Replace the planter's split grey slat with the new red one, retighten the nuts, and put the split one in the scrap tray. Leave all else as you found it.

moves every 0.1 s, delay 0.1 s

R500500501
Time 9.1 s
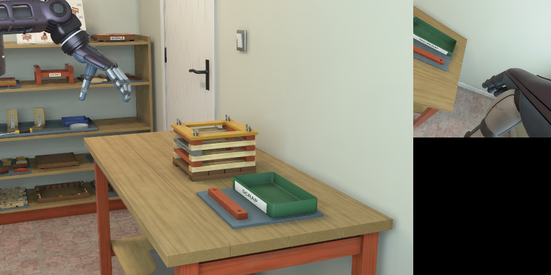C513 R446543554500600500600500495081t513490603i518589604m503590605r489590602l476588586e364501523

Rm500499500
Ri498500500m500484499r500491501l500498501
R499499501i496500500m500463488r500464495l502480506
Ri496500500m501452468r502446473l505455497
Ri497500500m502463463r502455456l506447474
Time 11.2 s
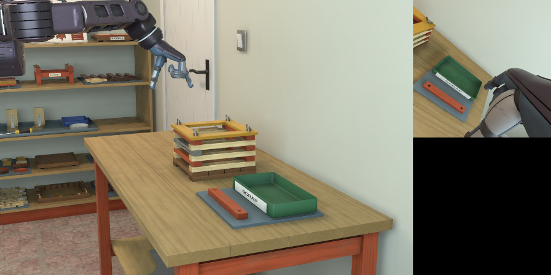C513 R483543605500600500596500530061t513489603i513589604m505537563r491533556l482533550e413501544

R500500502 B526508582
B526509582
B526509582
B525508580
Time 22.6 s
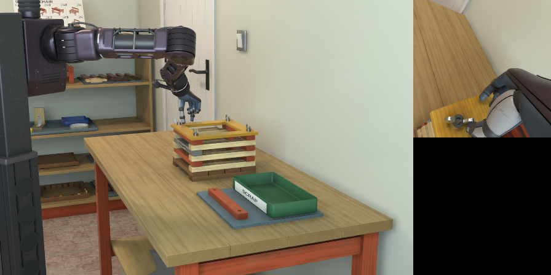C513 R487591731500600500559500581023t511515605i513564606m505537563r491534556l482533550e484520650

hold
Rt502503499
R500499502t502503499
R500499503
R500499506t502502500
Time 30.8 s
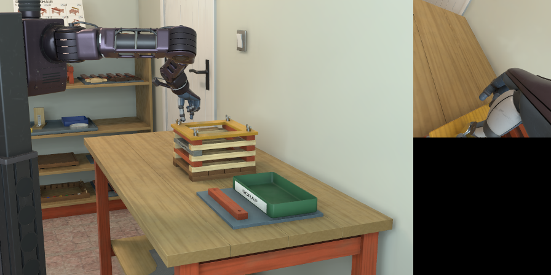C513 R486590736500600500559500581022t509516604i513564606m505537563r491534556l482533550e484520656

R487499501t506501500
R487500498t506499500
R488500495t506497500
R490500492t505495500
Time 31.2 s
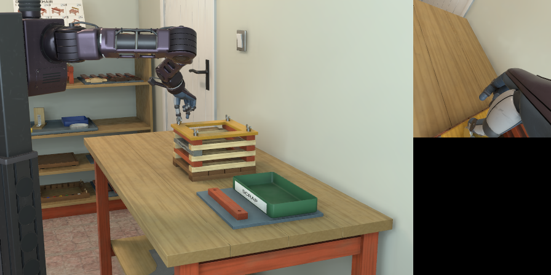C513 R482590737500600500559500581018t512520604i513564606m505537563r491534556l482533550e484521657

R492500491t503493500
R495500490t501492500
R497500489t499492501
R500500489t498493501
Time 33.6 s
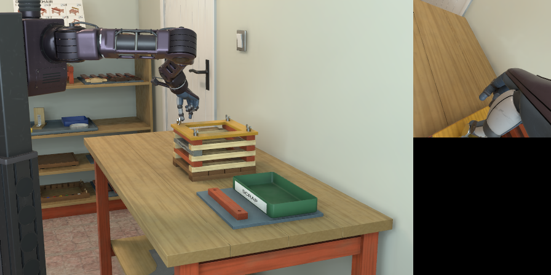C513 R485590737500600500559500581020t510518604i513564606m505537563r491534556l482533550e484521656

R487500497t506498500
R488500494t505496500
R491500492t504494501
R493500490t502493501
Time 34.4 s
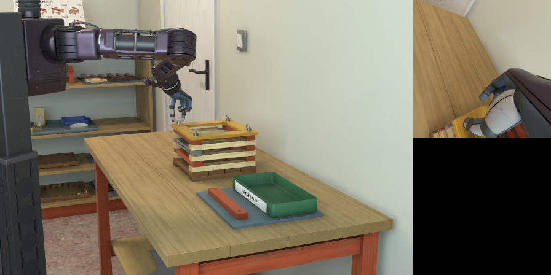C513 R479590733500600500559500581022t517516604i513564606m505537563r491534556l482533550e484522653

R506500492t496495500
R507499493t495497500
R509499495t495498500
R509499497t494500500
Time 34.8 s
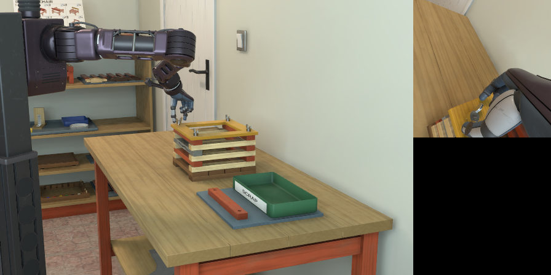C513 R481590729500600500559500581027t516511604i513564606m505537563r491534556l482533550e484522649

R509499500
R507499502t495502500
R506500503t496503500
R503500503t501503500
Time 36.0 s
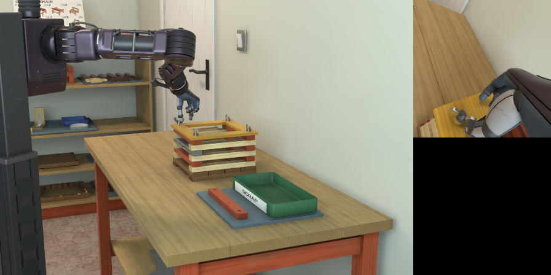C513 R486590729500600500559500581024t513514605i513564606m505537563r491534556l482533550e484522648

R495499498500499500500t500505500i500494500
R494498496t500507500i500492500
R493498495t500506499i500493499m500500499r500500499l500500499
R494498495500499499500t500503500i500495500m499500500r500499500l501500500
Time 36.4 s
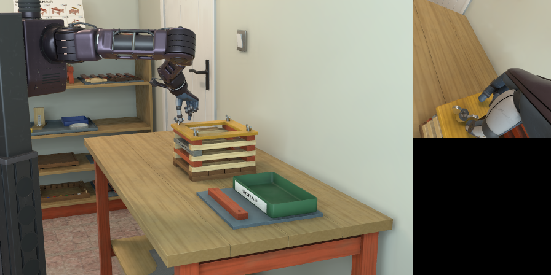C513 R485590729500600500558500581019t513517605i513560606m505537562r491534556l482533550e484521647

R494499496t500504500i500495500m500500501r500499500l501500500
Rm500500501r500500501
R497500499t500504500
Rt500501500i500498500
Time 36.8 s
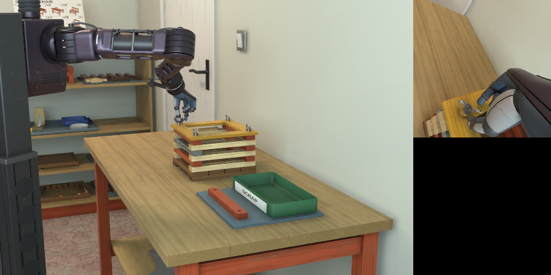C513 R483589727501600500558500582011t513522604i513554606m505536563r492533556l483533550e483521646

Rt500505499i501493498m500500498r500500498l500500499
Rt500503500i501495500m500500499r500500499l499500500
Rt500504500i501495500
Rt500503501m500500501l500500501
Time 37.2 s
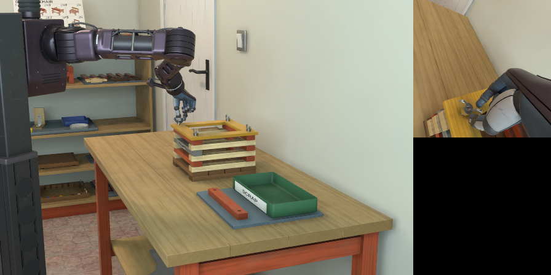C513 R483589727500600500558500582004t513526604i514549605m505536562r492534555l482533550e483521646

Rt500504500i500495500
Rt500505500i500495500
Rt500506500i500495500
hold
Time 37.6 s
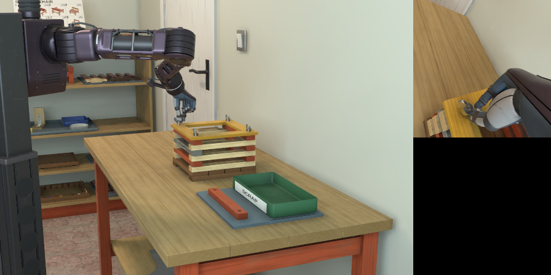C513 R483589727500600500558500582000t513530605i514545606m505536562r492534555l482533550e483521646

Rt500504499i501495499l500500499
Rt500506497i501493497m500500498r500500498l500500498
Rt501506497m500500497
Rt501509497i501492497r500500497l501500498
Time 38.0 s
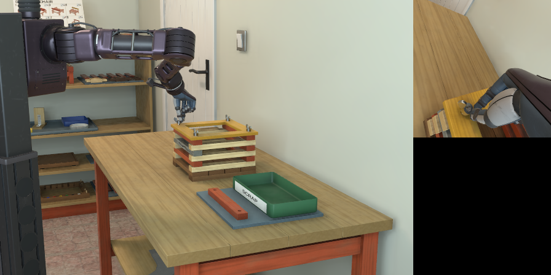C513 R483589727500600500558500582000t513531605i514543605m505536562r492534555l482533550e483521646

Rt501509498i501495498m500500497l501500498
Rm500500497r500500498
R499498500r500501498l500500498
R499497500
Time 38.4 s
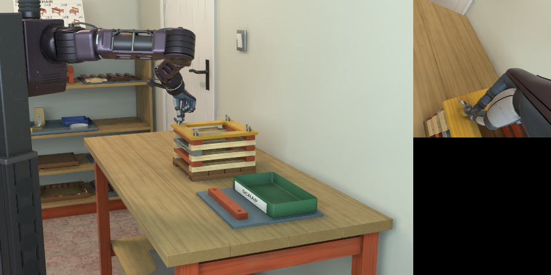C513 R483589727500600500558500582000t513530605i514541605m505537558r492534552l482533547e483521646

R499493500t501510497m500501498l500501499
R499487500
R499484500
R498484500e499488497
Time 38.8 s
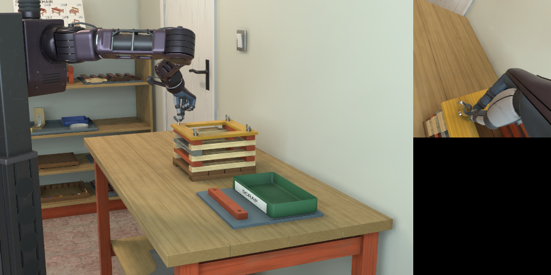C513 R483587727500600500557500582000t513530605i514541605m505537556r492534550l482534546e483520645

R498488501
R499493501
hold
hold
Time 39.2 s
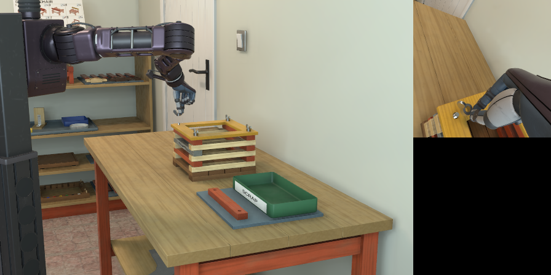C513 R482582727500600500558500582000t513530605i514541605m505538556r492534550l482534546e483517645

hold
R497491500500499500500
R494484499500497500500
R484486495499491501500
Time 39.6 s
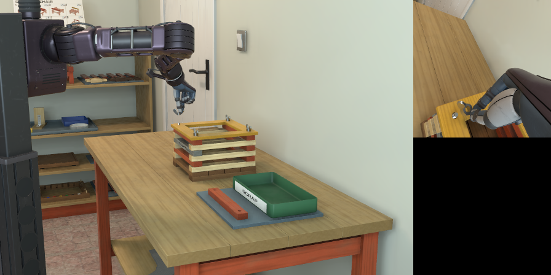C513 R482580727500600500557500582000t513530605i514541605m505538556r492534550l482534546e483517644

R473495491498486501500
R465502489498481502500
R462505488498480502500
R462506488498479502500
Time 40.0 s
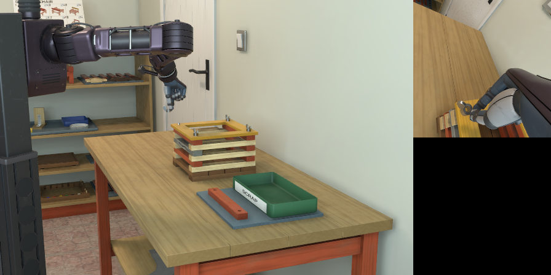C513 R472579724499600498540502592000t513530605i514541605m505538556r492534550l482534546e482516641

R463509488498480502500
R470519491499484501500
R479531494499489501500e502508505
R489539497e503511511
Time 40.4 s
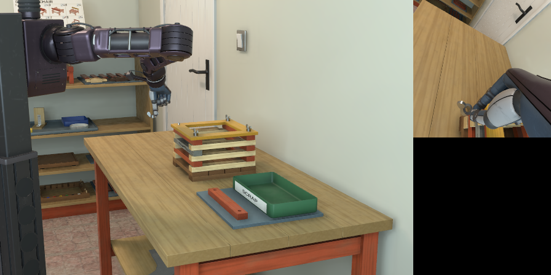C513 R460584719498600496517505598000t513530605i514541605m505538556r492534550l482534546e482518639

R496540499
R499540500
R499540500
R499539500
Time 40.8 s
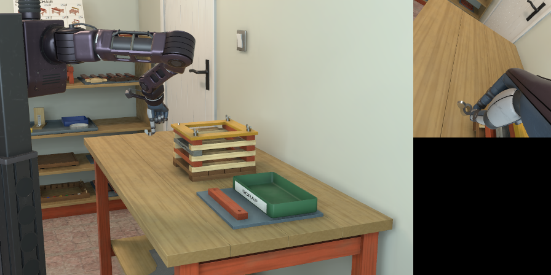C513 R458599719498600495514505599000t513530605i514541605m505538556r492534550l482534546e483523643

R499539501
R499539501
R499539500
R499537500
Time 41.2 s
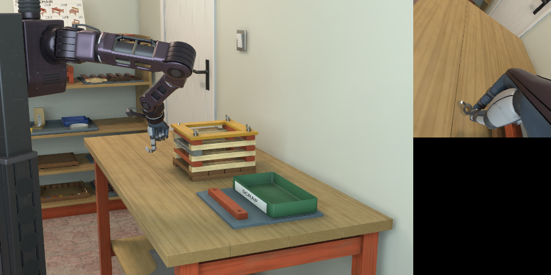C513 R458615719498600495514506599000t513530605i514541605m505538556r492534550l482534546e483532648

R499533500e497518510
R499524500
R499514500t501508498i500497499r500501499l500500499
R499506500t500503500i500499500r500500499l500500499
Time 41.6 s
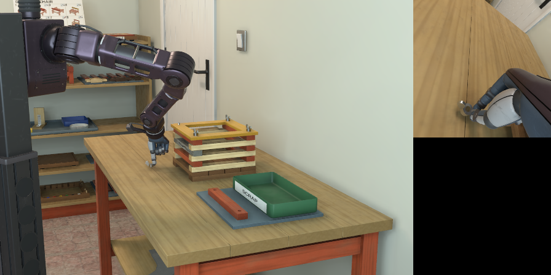C513 R458626719498600495514505599000t513530605i514542605m505538556r492535550l482534546e482539652

Rt500499500i500501500r500499500l500500501
Rt500496500i500503501r500499501l500500501
R500500500500499500500t500495499i499504501r500500501
Rt500489499i498518501m500499503r500500502l500500501
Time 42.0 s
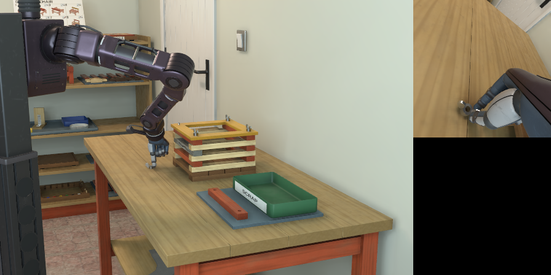C513 R458627719498600495514505599000t512527605i514543605m505538556r492534550l482534546e482540652

Rt500493499i498513499m500499504
Rt500499500i499508499m500500505r500499503l500500501
Rt500503500m500500502l500500501
Rm500500502r500500502l500500501
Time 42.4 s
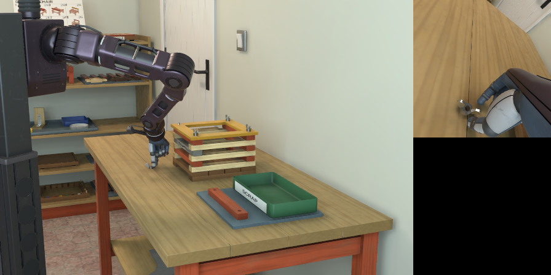C513 R458628719498600495513505599012t512521605i513555605m505537560r492534553l482534547e482540652

Ri500499500m500500502r500500502l501499503
hold
Rr500500501l500500501
Rl500500501
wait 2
R499491501
R499482501
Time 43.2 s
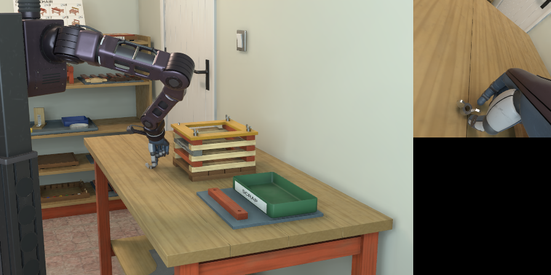C513 R458627719498600495513505599010t512523605i513555605m505537562r492533555l482533550e482540652

R499471500
R499464499
R498459500
R499458501
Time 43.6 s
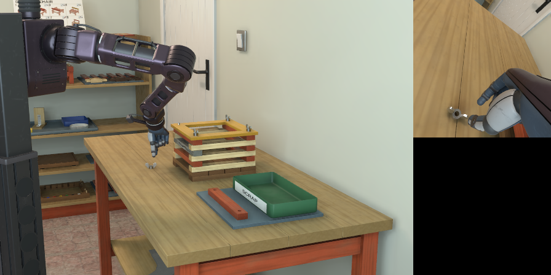C513 R458616719498600495514505599010t512523605i513555605m505537562r492533555l482533550e483534649

R499458500
R499458500
R499459500
R499459501
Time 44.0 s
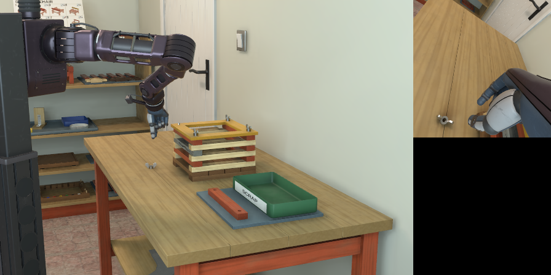C513 R458600719498600495514505599010t512523605i513555605m505537562r492533555l482533550e483526644

R499459501
R502460502500501500500t500495500i500506500
R513468505500504500500t500490500i500510500
R526478511500507499500t500491500
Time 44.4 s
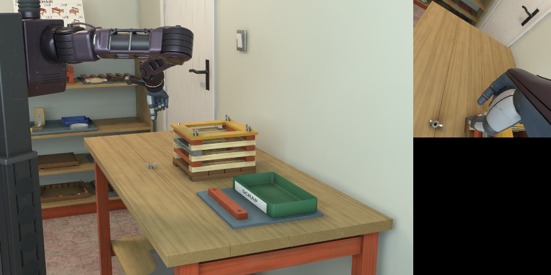C513 R459585719498600495514505599013t512522605i513557605m505537562r492533555l482533550e482520639

R541489517501511499500
R552496521501514499500
R558500523501516499500
R559500523501516499500
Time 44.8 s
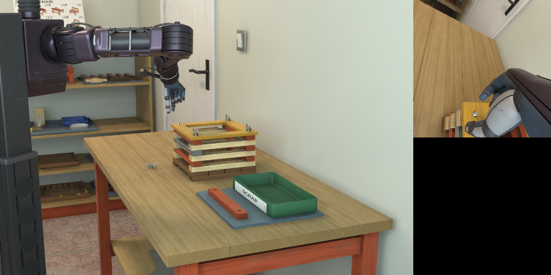C513 R476580725498600496529504596024t512514605i513565605m505537562r492533555l482533550e482518640

R558500523501516498500
R558500523501516498500e503496527
R559501523501517498500
R559500523501517498500
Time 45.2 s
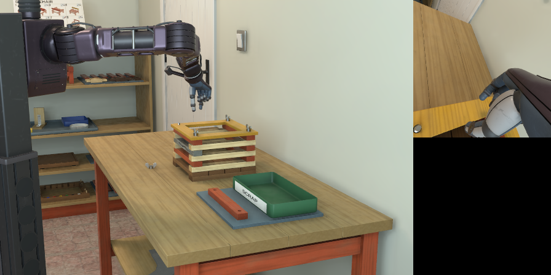C513 R498581734498600498549503587024t512514605i513565605m505537562r492533555l482533550e484517648

R559501522501516498500
R557502522502515498500
R542508516501512498500
R525513510501507498500
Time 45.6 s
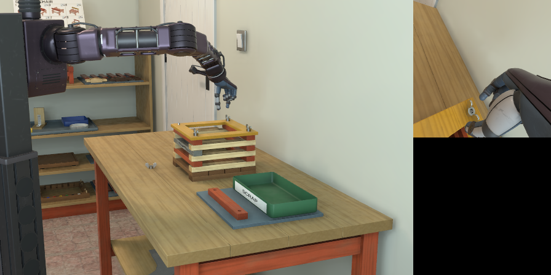C513 R521581742499600500566501576024t512514605i513565605m505537562r492533555l482533550e484518662

R510511504500503498500
hold
hold
hold
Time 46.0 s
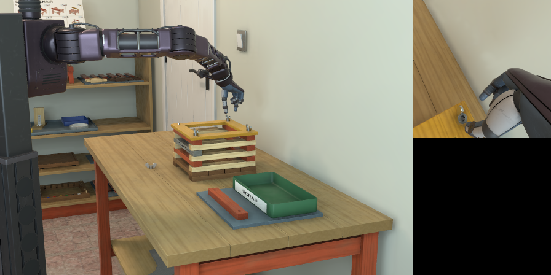C513 R526585744500600500569500573024t512514605i513565605m505537562r492533555l482533550e484520668

hold
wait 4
R498503500
R498507500
R498511500
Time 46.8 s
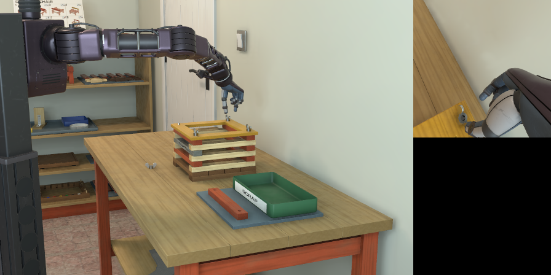C513 R525585744500600500569500573024t512514605i513565605m505537562r492533555l482533550e484521668

R499511500e500502504
R499510500
R499508500
R500504499500501500500
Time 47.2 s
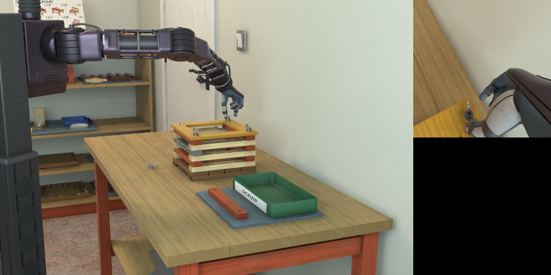C513 R525590744500600500569500573024t512514605i513565605m505537562r492533555l482533550e483522669

R502502498
R503500498
R504499499
R504499499
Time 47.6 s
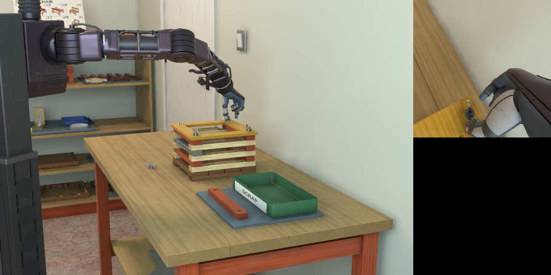C513 R526591743500600500569500572024t512514605i513565605m505537562r492533555l482533550e483523670

R503499500
R503499500
R504499501t498502499
R504499501t498504499
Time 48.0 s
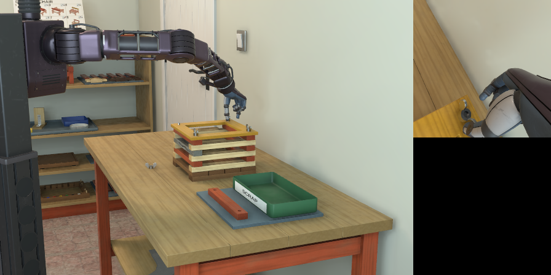C513 R528591743500600500569500572027t514511605i513565605m505537562r492533555l482533550e483523670

R503499501t497505499
R503499501t496507499
R503499502t496507499
R503499503t495508499
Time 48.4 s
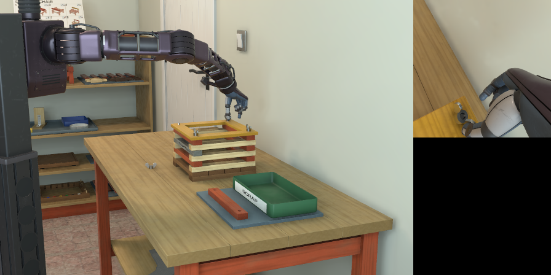C513 R529591744500600500570500572028t515510604i513565605m505537562r492533555l482533550e483524671

R503499504
R501499504t497508500
R500499503t499507500
hold
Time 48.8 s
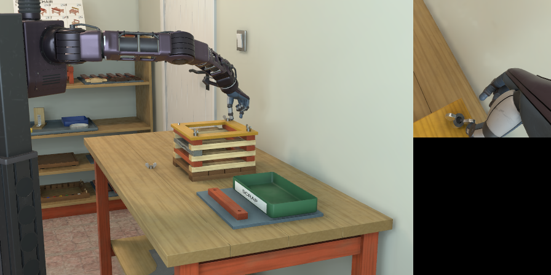C513 R531591745500600500570500572025t510514604i513565605m505537562r492533555l482533550e483525673

R499499501t502505500
R499499501
Rt503504500
Rt503503500
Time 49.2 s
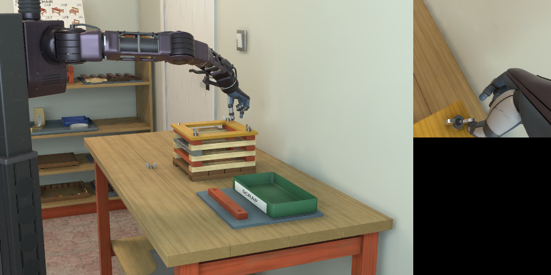C513 R531591745500600500569500572022t510516604i513565605m505537562r492533555l482533550e483525673

hold
Rt503502500
Rt503501500
R499499502
R500499504t503501499
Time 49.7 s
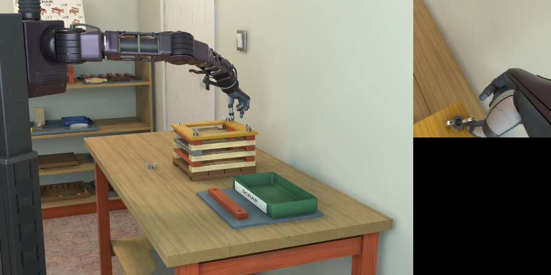C513 R531591745500600500569500572022t511516605i513565605m505537562r492533555l482533550e483525674

R500499506t503501499
R500499508501500500500t504501499
R498499509
R496498510t504502500
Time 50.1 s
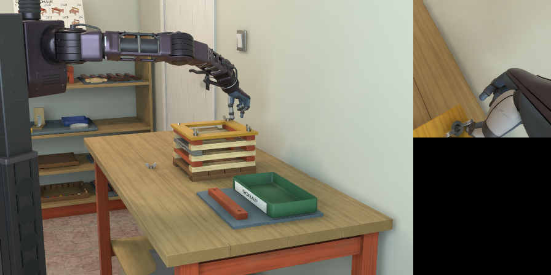C513 R532591747500600500569500572024t512514604i513565605m505537562r492533555l482533550e482526676

R494498509
R492499508
R490499507
R488499505
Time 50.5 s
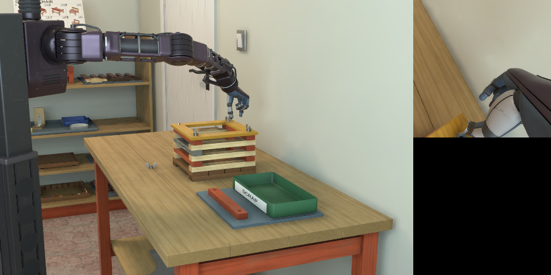C513 R530591750500600501569500572024t512514604i513565605m505537562r492533555l482533550e481526678

R487499502t504501501
R487499499t504499501
R488500497
R489500494t503496501
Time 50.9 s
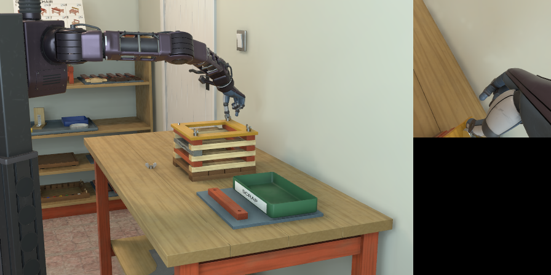C513 R527591752500600501569500572020t513518604i513565605m505537562r492533555l482533550e482525677

R490500492t501495501
R492499490t500494501
R495499489t498494500e503494491
R498499489t497494500
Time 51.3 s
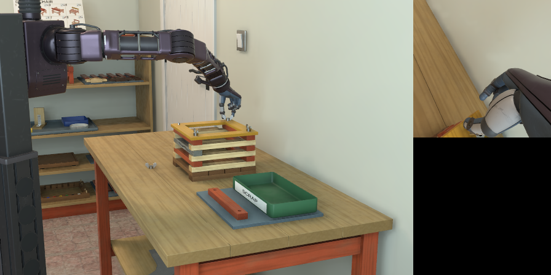C513 R523591749500600500569500572021t516517605i513565605m505537562r492533555l482533550e483523674

R501499489
R503499489t496496499
R505499491t496497499
R506499493t495498499
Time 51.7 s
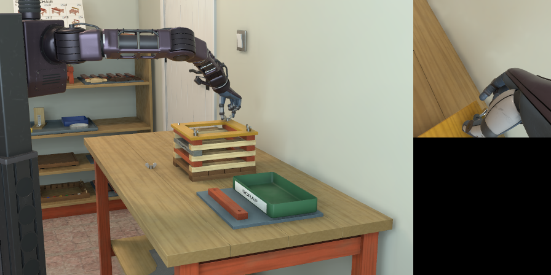C513 R524591745500600500569500572025t516513605i513565605m505537562r492533555l482533550e483522670

R508499494
R509499496t495500500
R509499499t495501500
R509499502t495502500
